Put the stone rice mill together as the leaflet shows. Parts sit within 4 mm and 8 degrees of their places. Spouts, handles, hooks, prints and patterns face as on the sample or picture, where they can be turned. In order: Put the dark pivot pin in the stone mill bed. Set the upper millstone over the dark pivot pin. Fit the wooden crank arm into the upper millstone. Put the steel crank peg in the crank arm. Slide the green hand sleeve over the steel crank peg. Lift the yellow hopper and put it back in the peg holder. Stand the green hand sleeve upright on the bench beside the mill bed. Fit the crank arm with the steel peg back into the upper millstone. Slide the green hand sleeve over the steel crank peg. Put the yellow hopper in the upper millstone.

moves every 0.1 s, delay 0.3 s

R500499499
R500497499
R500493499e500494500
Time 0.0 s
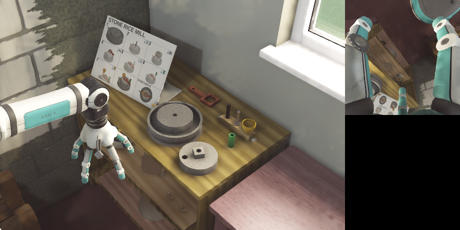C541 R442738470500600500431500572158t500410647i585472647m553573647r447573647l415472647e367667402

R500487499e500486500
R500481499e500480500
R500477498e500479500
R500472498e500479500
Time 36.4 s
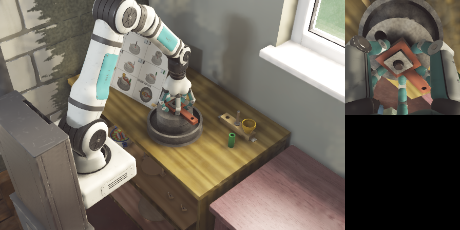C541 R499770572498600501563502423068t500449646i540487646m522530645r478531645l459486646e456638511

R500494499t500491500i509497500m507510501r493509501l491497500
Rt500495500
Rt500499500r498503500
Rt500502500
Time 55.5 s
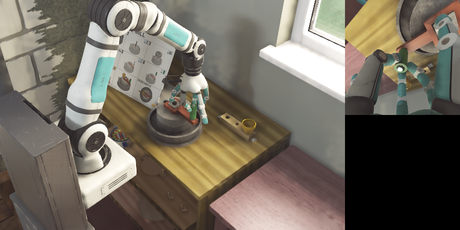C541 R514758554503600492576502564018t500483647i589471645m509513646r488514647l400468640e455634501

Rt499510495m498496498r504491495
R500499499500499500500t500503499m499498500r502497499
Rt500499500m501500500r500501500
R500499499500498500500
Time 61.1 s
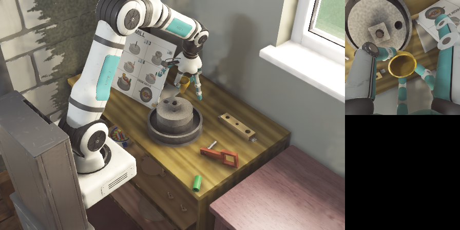C541 R503751586484597520553492584049t500468646i589471645m519527646r481527646l407470644e459638509

R494507497
R499502499l503501501
hold
hold
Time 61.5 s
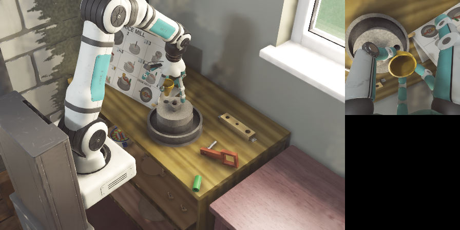C541 R490753583483597520554492584049t500468646i589471645m519527646r481527646l409471644e451633503

R508494498
R519489498500499500500
R532486496
R543488493499498499500
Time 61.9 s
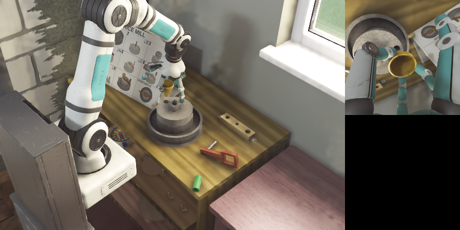C541 R491752583483597520554492584049t500468646i589471645m519527646r481527646l411471645e451633503

R551496488
R554504485499498499500
R555510483499498499500
R555513482499498499500
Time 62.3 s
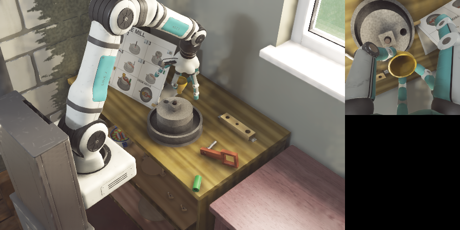C541 R509748580483597519552492585049t500468646i589471645m519527646r481527646l411471645e458636505

R554514481499498499500
R554514481499498498500
R554513482499498498500m493492496
R554514482498498498500
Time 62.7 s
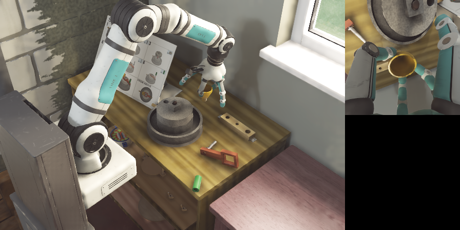C541 R533754573483597516549494587049t500468646i589471645m519527646r481527646l411471645e473644507

R553515482499498499500
R551518483499498499500
R542527485
R530535489499499498500
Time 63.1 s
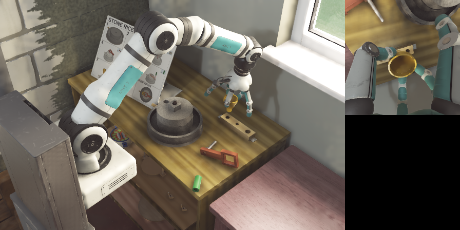C541 R557761565484598514546495589049t500468646i589471645m519527646r480526646l411471645e487656509

R515534494
R504528499500500499500
R499522500
R499517500
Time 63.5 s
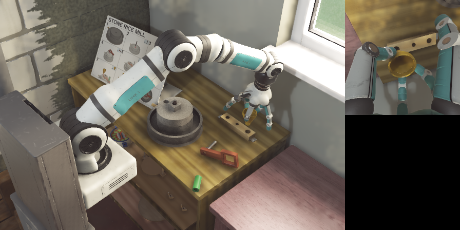C541 R571774560485598512544496590049t500468646i589471645m519527646r480526646l411471645e498670510

R499515500
R499513499
R499508499
hold
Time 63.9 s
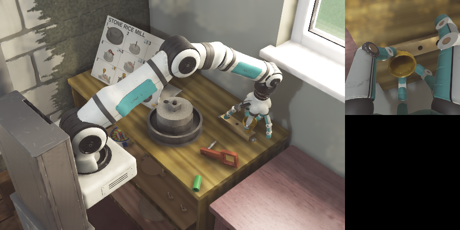C541 R571783560485598512544495590049t500468646i589471645m519527646r480526646l411471645e500674511

hold
R499499499500499500500t500506498m497496499r503496499
R499499499500498500500t500499500m500499500r500499500
Rm500501500r500501500
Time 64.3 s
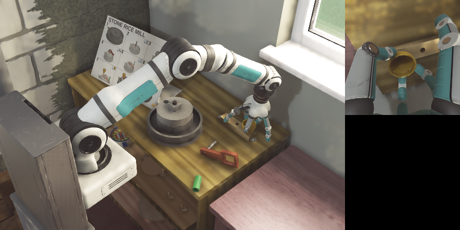C541 R571785560485598512544495590049t500468646i589471645m519527646r481526646l411471645e500675511

R500499500500498500500m500501500r500501500
Rt500499500m500501500r499501500
R499498499m501501500
R499492499500501500500t500495500i502500499m503504500r497504500l498499499
